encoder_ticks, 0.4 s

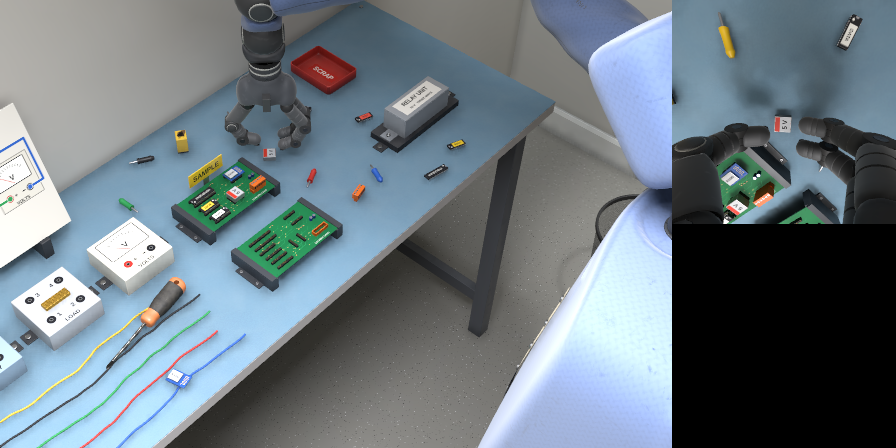R joints 97 29 -116 74 -70 11 -89, 921 -262 42, 0 -1 -100, -71 -70 1, 32, tips 0 -28 158, 15 26 160, -15 26 160. Torso joints 711. Base. Camera -119 744 1373, 44 -51 -74, -75 -66 1
3150,2382,730,2891,1250,2173,1033,32,0,-28,158,15,26,160,-15,26,160,711,0,0,2048

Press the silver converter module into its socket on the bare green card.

3122,2380,727,2880,1274,2156,1029,32,0,-28,158,15,26,160,-15,26,160,711,0,0,2048
